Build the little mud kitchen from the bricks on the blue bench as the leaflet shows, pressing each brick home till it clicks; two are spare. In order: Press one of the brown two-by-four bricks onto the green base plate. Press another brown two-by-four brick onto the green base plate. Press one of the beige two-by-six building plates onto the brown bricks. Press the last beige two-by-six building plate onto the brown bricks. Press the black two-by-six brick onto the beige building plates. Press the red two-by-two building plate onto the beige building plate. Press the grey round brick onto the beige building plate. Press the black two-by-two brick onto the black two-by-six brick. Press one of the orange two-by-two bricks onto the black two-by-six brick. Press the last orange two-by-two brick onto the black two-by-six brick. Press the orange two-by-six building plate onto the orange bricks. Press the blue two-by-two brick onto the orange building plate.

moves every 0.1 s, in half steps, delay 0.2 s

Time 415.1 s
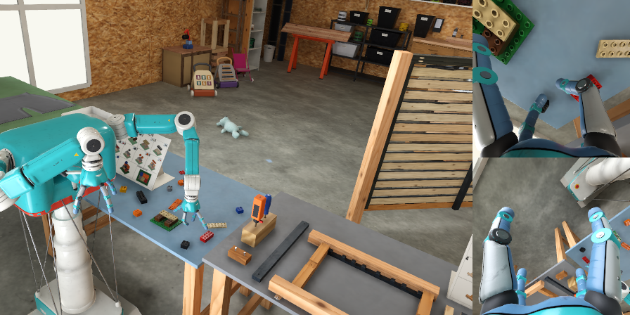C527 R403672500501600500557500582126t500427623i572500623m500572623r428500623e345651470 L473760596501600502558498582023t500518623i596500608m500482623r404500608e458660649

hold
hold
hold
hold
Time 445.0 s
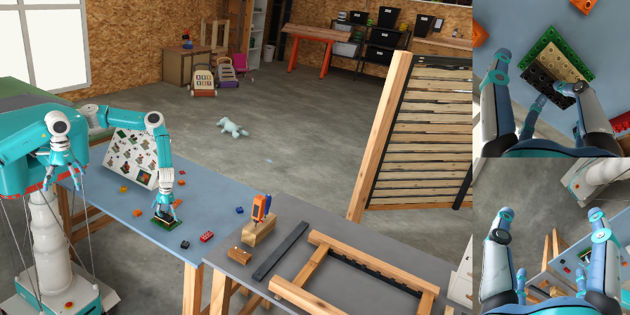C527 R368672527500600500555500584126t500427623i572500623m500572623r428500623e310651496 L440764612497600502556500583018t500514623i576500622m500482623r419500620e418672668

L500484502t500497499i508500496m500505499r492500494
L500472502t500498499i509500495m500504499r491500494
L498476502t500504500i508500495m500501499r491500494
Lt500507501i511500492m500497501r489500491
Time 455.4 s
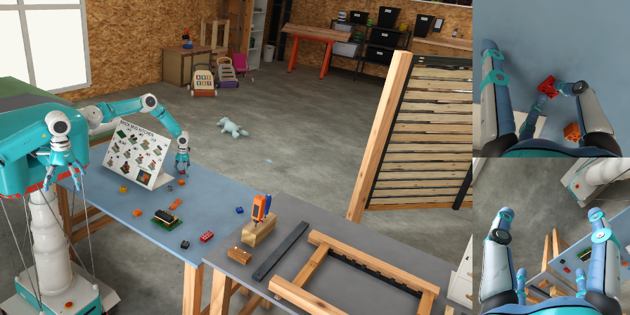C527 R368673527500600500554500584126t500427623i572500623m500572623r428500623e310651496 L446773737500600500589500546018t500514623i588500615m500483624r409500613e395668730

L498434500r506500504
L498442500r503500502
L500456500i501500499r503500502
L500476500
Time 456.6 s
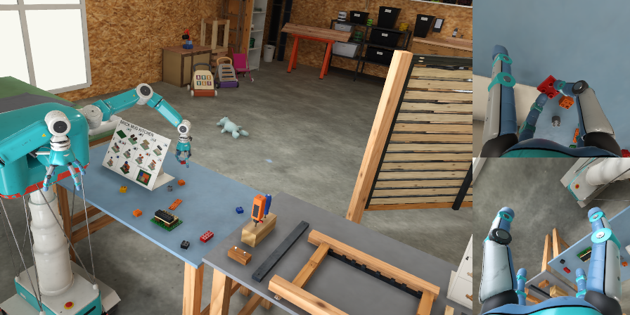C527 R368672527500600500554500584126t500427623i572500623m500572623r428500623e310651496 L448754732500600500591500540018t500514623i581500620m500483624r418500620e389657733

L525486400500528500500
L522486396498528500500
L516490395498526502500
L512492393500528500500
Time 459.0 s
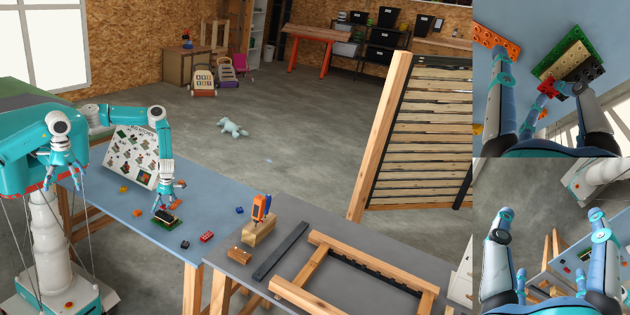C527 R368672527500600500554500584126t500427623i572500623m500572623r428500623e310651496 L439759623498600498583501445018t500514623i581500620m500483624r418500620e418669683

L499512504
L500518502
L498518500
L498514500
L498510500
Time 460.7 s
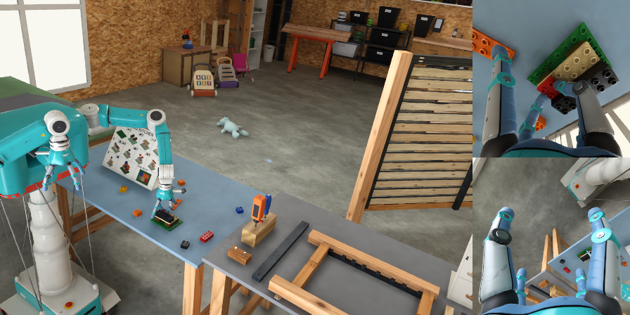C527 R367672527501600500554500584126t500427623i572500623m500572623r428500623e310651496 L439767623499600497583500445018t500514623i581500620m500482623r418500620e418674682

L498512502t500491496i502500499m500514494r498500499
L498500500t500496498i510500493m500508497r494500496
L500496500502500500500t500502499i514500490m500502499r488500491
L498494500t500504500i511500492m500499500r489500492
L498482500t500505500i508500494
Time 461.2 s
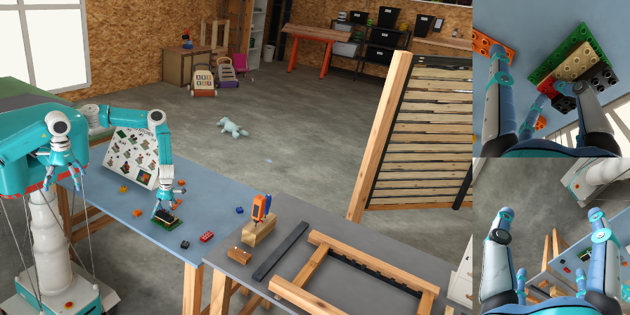C527 R368673527500600500555500584126t500427623i572500623m500572623r428500623e310651496 L439767623498600498583501444018t500514623i584500618m500482623r415500617e418674681

L498468502t500503501r494500495
L500460502i503500497r496500496
L498458502i503500497
L498472500i503500497
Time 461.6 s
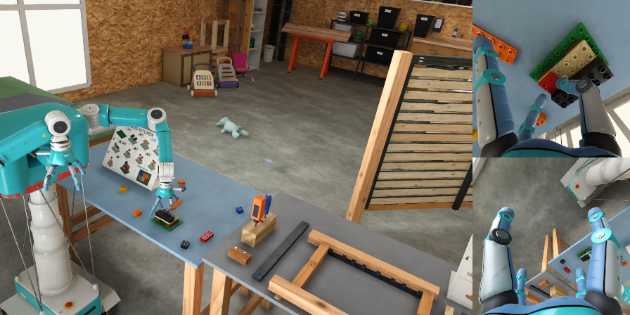C527 R368672527500600500555500584126t500427623i572500623m500572623r428500623e310651496 L439764623498600498583501445023t500518623i593500611m500482623r406500611e418672682

L498488500i502500498r499500499
hold
hold
L497494520500498500500i502500498
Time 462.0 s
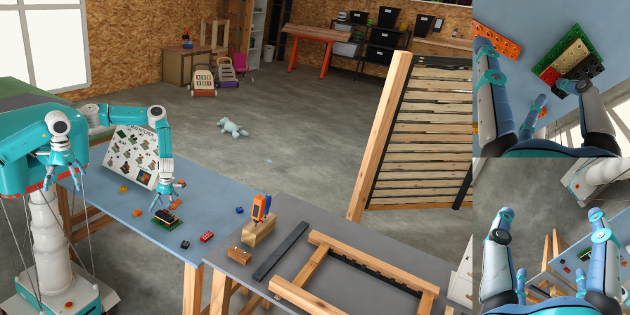C527 R368672527500600500554500584126t500427623i572500623m500572623r428500623e310651496 L439758623498600498583501445023t500519623i593500612m500482623r404500608e418669684

L497490540500496500500
L496486562500494500500i502500498
L496482576500490500500i502500498
L495482586500488498500e479474568
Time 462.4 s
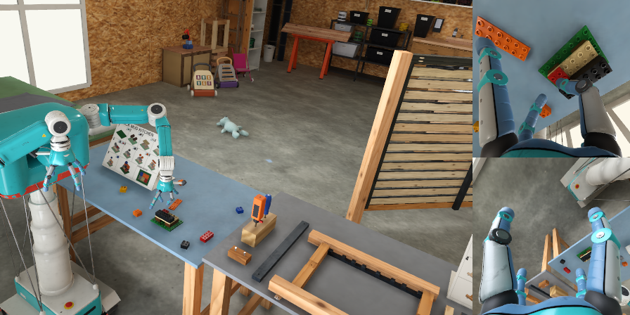C527 R368673527500600500554500584126t500427623i572500623m500572623r428500623e310651496 L438757629498600498584501446023t500519623i591500613m500482623r404500608e417668687

L494482592502490498500e472472573
L494484594502490500500e468474570
L494488592502490500500i504500497
L494492590500490500500
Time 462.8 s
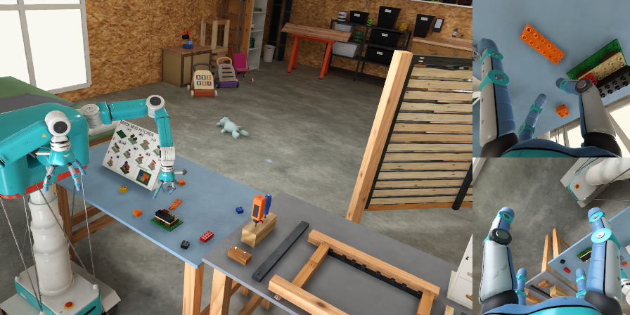C527 R368673527500600500555500584126t500427623i572500623m500572623r428500623e310651496 L437754645499600499588500452023t500519623i590500614m500482623r404500608e412662702

L494496590500490500500
L495500584500490500500i503500497
L495502580502490498500i503500497
L497502570502492498500i503500497
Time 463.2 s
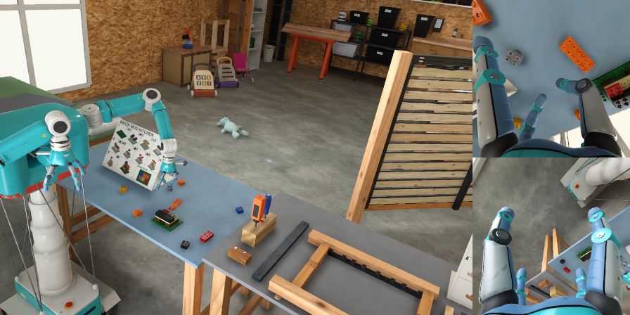C527 R368672527500600500554500584126t500427623i572500623m500572623r428500623e310651496 L436752667499600499592500460023t500519623i593500611m500482623r404500608e404658716

L496504558500494500500i502500498
L498510546500494500500
L497516536500494500500
L499522522i502500498
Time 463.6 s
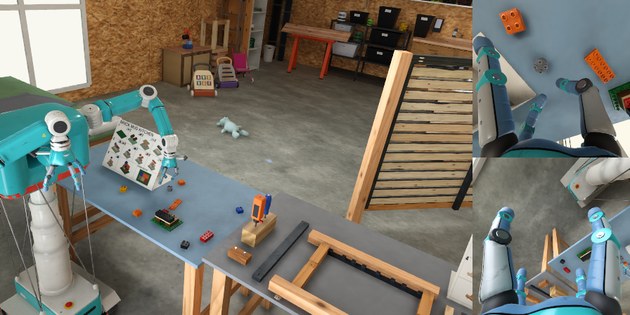C527 R368672527500600500554500584126t500427623i572500623m500572623r428500623e310651496 L435754681500600500594500465023t500519623i593500612m500482623r404500608e397657725

L498524512i504500496
L499514506
hold
L498498500
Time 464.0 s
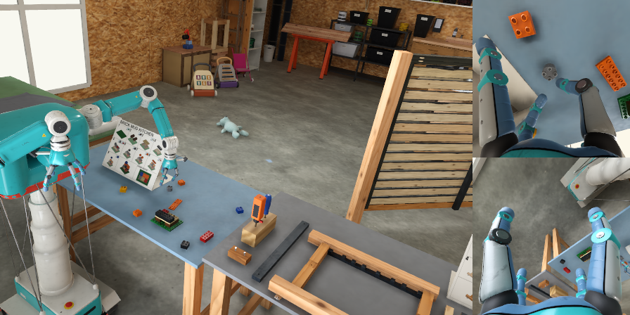C527 R368672527500600500554500584126t500427623i572500623m500572623r428500623e310651496 L435759686500600500594500467023t500519623i591500613m500482623r404500608e397658726

hold
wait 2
L503506504504498513500t500494500m500505500
L507514507509494525500
L507518507510492530500t500494500
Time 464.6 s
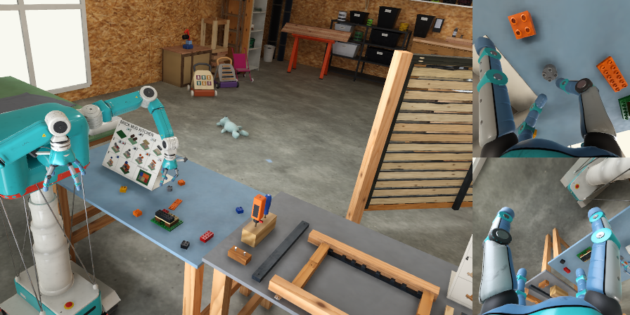C527 R368672527500600500555500584126t500427623i572500623m500572623r428500623e310651496 L435759686500600500594500467023t500519623i592500612m500482623r404500608e397658726

L503518504510492530500t500495500m500505500
L496518503508492529500t500498499m500501499
L492518503507494525500t500495497i503500497m500507497r502500502
L490520501504496515500t500499500i504500496m500503500r500500501
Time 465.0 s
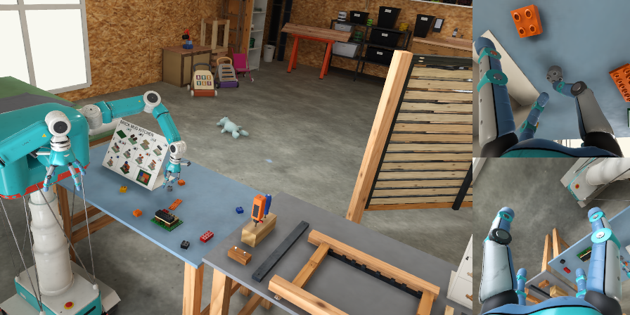C527 R368673527500600500555500584126t500427623i572500623m500572623r428500623e310651496 L436763687479598506594522473012t500512624i592500612m500486623r404500608e404664719

L490524501t500497499m500503499e510514485
L492522501t500495498i502500498m500506497r503500503e508510489
L498514500t500491496i499500501m500511494r505500505
L504508501t500501500i504500496m500500501r499500499
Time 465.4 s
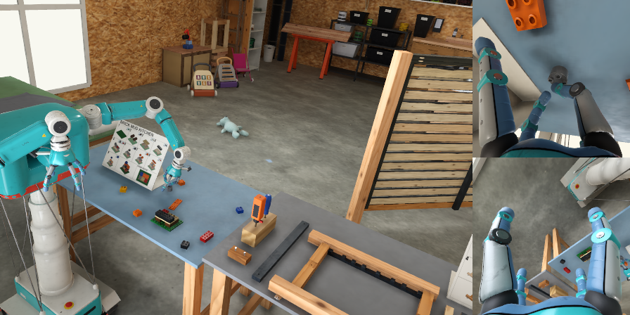C527 R368672527500600500555500584126t500427623i572500623m500572623r428500623e310651496 L433768687467594508591534477005t500509623i592500612m500491622r404500609e407668714

L512500502500500500500t500500499i504500497m500502500r499500499
L516496500t500505502i503500497m500496503r496500496
L516496500i503500497
L510488501i503500497r498500498
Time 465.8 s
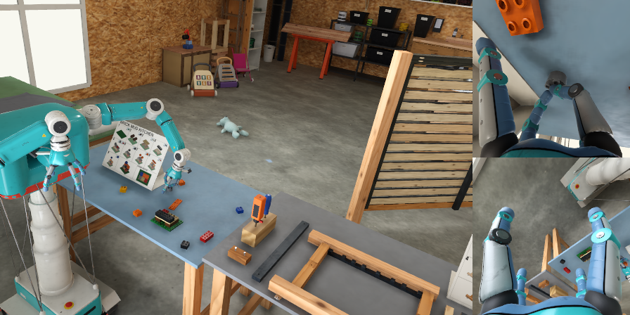C527 R368672527500600500555500584126t500427623i572500623m500572623r428500623e310651496 L435771687467594508591534477000t500506621i592500612m500494621r406500611e408670712

L502476502500500498500t500508502m500493501
L498470502497504490500t500511501m500491500
L498470502495508479500t500508500
L500470500492508473500t500504500
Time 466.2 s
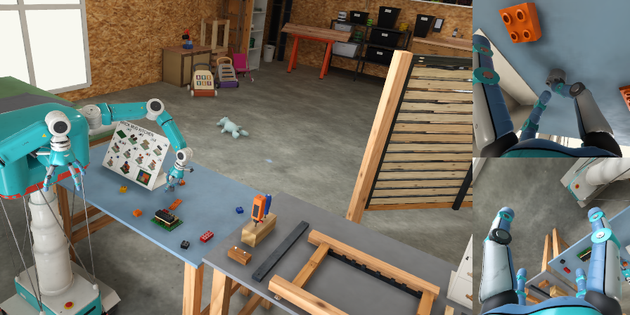C527 R368673527500600500554500584126t500427623i572500623m500572623r428500623e310651496 L437768687467594508591534477007t500510623i595500609m500490623r404500608e408669712

L502470500490510470500
L502470500490510468500
L502472500490508470500
L500482500492506483500
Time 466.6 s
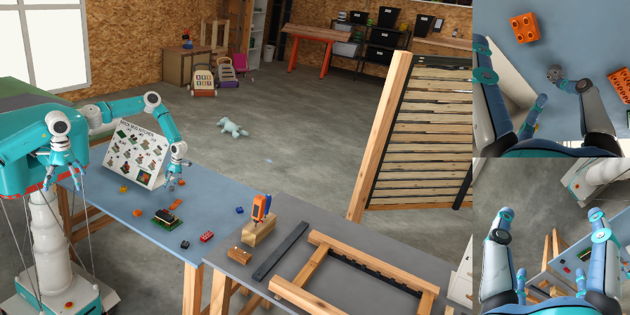C527 R368672527500600500554500584126t500427623i572500623m500572623r428500623e310651496 L438762687486599505594515469022t500518623i596500609m500483623r404500608e403662720

hold
hold
hold
L498518502
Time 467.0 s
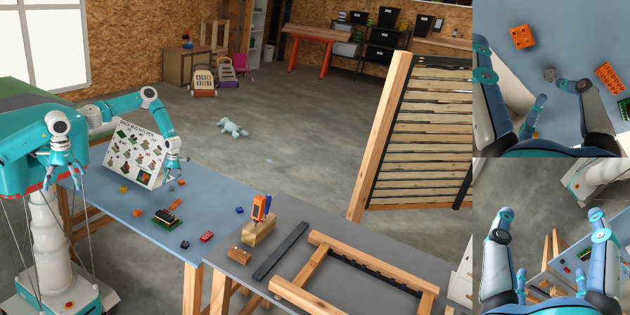C527 R368672527500600500554500584126t500427623i572500623m500572623r428500623e310651496 L438759687500600500594500465022t500518623i596500609m500482623r404500608e398659725

L496538503500502498500
L496546503
L496542503500502500500
L498534502
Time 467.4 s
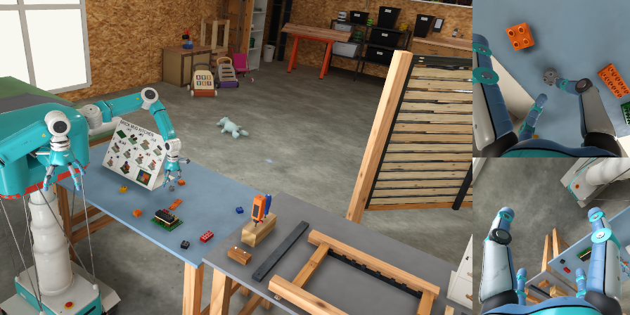C527 R368672527500600500554500584126t500427623i572500623m500572623r428500623e310651496 L438763687500600500593500464022t500518623i596500609m500482623r404500608e399660724

L498524502
L498510500
hold
Lm500499501
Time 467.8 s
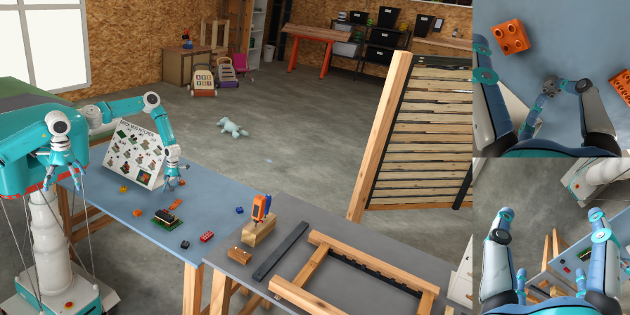C527 R368672527500600500554500584126t500427623i572500623m500572623r428500623e310651496 L438771687500600500593500463022t500518623i596500609m500482623r404500608e402665721

Lt500496500m500503501
Lt500495500m500504500
Lt500495500m500505500
Lm500506500
Lt500500499
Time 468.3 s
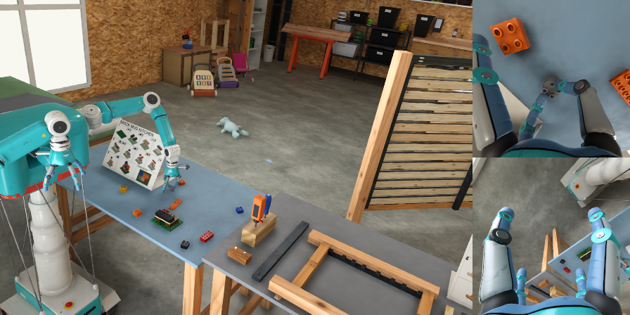C527 R368672527500600500555500584126t500427623i572500623m500572623r428500623e310651496 L438771687500600500593500463019t500515623i596500609m500483624r404500608e402665722

Lt500498499
L500504500t500494497i499500501m500507496r501500501
Lt500490496i497500503m500512494r504500503
L500502500t500488494i495500504m500515491r505500504
L500494500i495500504m500515492r505500504
L500482500i495500504r505500504
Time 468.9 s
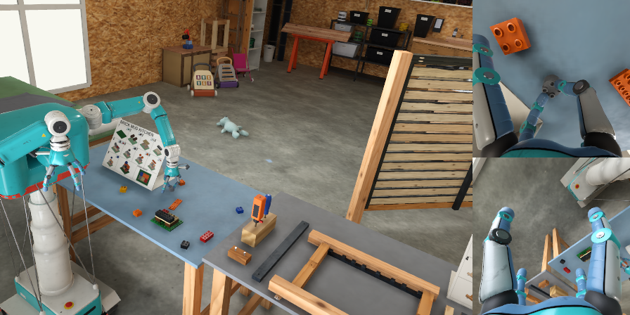C527 R368672527500600500554500584126t500427623i572500623m500572623r428500623e310651496 L438771687500600500593500463018t500515624i595500610m500484624r406500610e402664721

L500464502i495500504r505500504
L498448502i494500504r506500504
L498438500i494500504r506500504
L498434500i494500504r506500504
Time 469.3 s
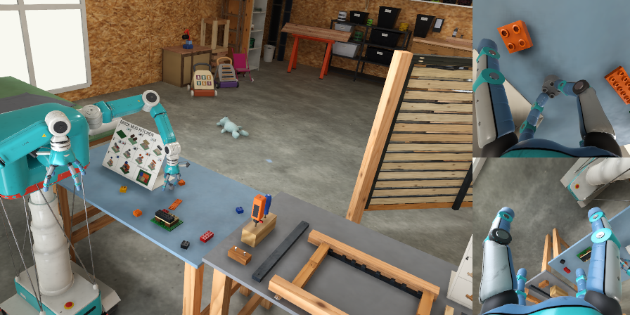C527 R368672527500600500555500584126t500427623i572500623m500572623r428500623e310651496 L438766688500600500593500463018t500515624i589500615m500484624r411500614e400663723

L498442500i494500503r506500503
L500456500i495500503r506500503
L500476502r506500503
Li496500502
